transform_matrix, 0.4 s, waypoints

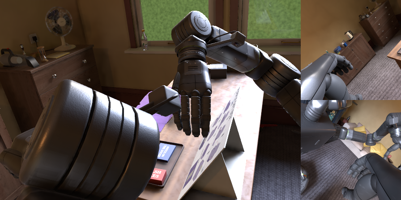R 382 -98 1166, -9 19 -98, -41 89 21, 31, tips 16 24 124, 20 70 126, 4 70 125, -13 70 122, -28 73 110. L 480 170 1207, 34 -7 -94, -92 19 -34, 62, tips 15 -9 124, 21 -86 125, 4 -85 125, -12 -86 122, -27 -88 109. Base. Camera 205 303 1446, 54 -72 -43, -83 -55 -12
right matrix: -0.907 -0.412 -0.088 0.382 -0.421 0.887 0.190 -0.098 0.000 0.209 -0.978 1.166; gripper: 0.031; thumb: 0.016 0.024 0.124; index: 0.020 0.070 0.126; middle: 0.004 0.070 0.125; ring: -0.013 0.070 0.122; little: -0.028 0.073 0.110
left matrix: -0.206 -0.919 0.337 0.480 -0.978 0.193 -0.073 0.170 0.002 -0.345 -0.939 1.207; gripper: 0.062; thumb: 0.015 -0.009 0.124; index: 0.021 -0.086 0.125; middle: 0.004 -0.085 0.125; ring: -0.012 -0.086 0.122; little: -0.027 -0.088 0.109
base: 0.000 0.000 0.000

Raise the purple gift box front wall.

right matrix: -0.907 -0.412 -0.088 0.382 -0.421 0.887 0.190 -0.099 -0.001 0.209 -0.978 1.166; thumb: 0.015 0.023 0.124; middle: 0.004 0.069 0.125; ring: -0.013 0.070 0.121
left matrix: -0.207 -0.919 0.337 0.480 -0.978 0.194 -0.073 0.169 0.002 -0.344 -0.939 1.207; thumb: 0.015 -0.008 0.124; middle: 0.004 -0.086 0.125
base: 0.027 0.065 -0.207
